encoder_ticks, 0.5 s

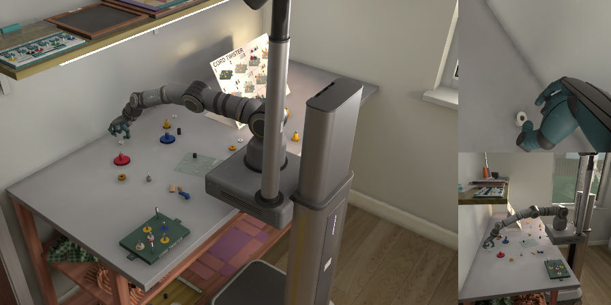R joints -12 79 -20 40 -137 -29 148, 710 82 27, 0 0 -100, 97 26 0, 18, tips 14 18 91, 14 61 91, 5 37 63. Torso joints 568. Base. Camera -664 1147 1110, 50 -65 -57, -79 -61 0
1915,2950,1825,2503,486,1716,3727,18,14,18,91,14,61,91,5,37,63,568,0,0,2048

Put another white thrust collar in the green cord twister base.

1923,3015,1818,2441,496,1724,3733,19,13,18,90,14,61,91,5,37,63,568,0,0,2048
